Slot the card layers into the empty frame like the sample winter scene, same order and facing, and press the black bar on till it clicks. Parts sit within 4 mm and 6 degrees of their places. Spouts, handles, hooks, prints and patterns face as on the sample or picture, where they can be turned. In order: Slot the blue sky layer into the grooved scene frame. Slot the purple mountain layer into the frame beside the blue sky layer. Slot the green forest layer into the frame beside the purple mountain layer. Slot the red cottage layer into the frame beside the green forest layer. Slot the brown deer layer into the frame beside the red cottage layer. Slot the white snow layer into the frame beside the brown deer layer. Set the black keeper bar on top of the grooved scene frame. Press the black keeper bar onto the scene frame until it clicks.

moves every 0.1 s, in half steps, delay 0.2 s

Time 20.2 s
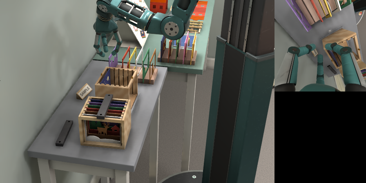C531 R472675631503600500530499404033t500476653i522513652m479512652e536631589

R509508603
R507514571
R503518538
R501520513502498501500
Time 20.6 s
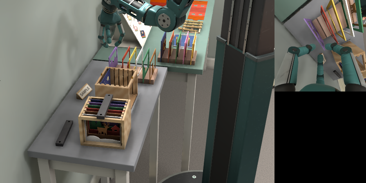C531 R475676655501600499530499404032t500476653i522513652m479512652e532627600

R499516502
R501510498
hold
hold
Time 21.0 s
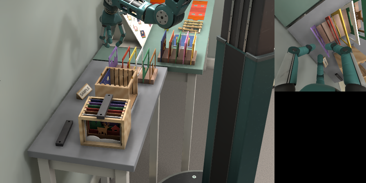C531 R475680660500600500530500405032t500476653i522513652m479512652e532626602

hold
R498508499t500503500i498499500m502499500
R499516497t500505500i496498500m504498500
R499528497t500505500
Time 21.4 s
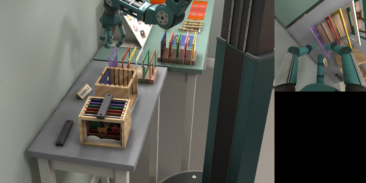C531 R475681660500600500530500405032t500476653i522513652m479512652e532627602

R501534498498502499500t500505500i496498500m504498500
R500532500t500505500i496498500m504498500
R500522500t500505500i496498500m504498500
R500510500t500505500i496498500m504498500
